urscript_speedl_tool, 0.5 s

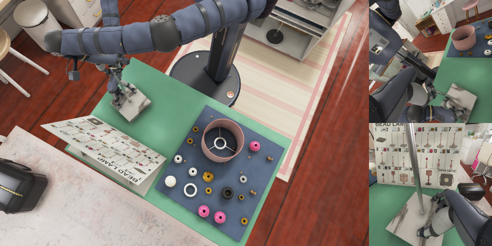R -271 1039 447, 44 81 -38, -64 -1 -77, 55, tips 20 -1 125, 16 95 126, 6 43 73, -10 41 64, -21 39 58. L -255 773 436, 0 100 0, -96 0 -29, 0, tips 17 -37 124, 17 -57 126, 7 -45 62, -10 -43 56, -22 -42 51. Base. Camera 1081, 0 95 30, 100 0 0

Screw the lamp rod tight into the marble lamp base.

speedl(in_tool([0.000, 0.000, 0.000, 0.00, 0.00, 0.00]), a=5) # right
rq_move(105) # right
set_thumb([0.000, 0.000, 0.000]) # right
set_index([0.000, 0.000, 0.000]) # right
set_middle([0.000, 0.000, 0.000]) # right
set_ring([0.000, 0.000, 0.000]) # right
set_little([0.000, 0.000, 0.000]) # right
speedl(in_tool([-0.001, -0.001, 0.000, -0.01, 0.00, -1.26]), a=5) # left
rq_move(235) # left
set_thumb([-0.002, 0.023, 0.004]) # left
set_index([-0.004, -0.023, 0.004]) # left
set_middle([0.000, 0.000, 0.004]) # left
set_ring([0.000, 0.003, 0.004]) # left
set_little([0.001, 0.003, 0.003]) # left
set_base([0.000, 0.000, 0.000])
